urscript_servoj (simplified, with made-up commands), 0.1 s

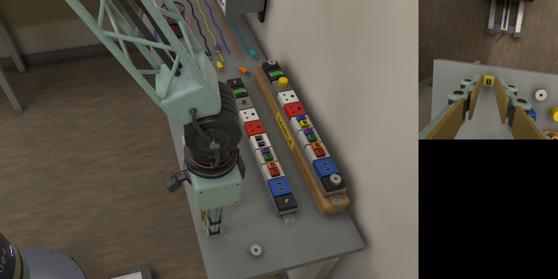R joints 9 30 124 0 25 -9, 635 -99 58, 1 0 -100, 1 100 0, 30. Torso joints 28. Base. Camera 532 -459 817, 16 60 -78, 97 -25 1
servoj([0.1622, 0.5245, 2.1649, -0.0022, 0.4442, -0.1522])
rq_move(212)
set_torso([0.028])
set_base([0.000, 0.000, 0.0000])

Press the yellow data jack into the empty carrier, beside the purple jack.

servoj([0.1618, 0.5335, 2.1678, -0.0039, 0.4326, -0.1494])
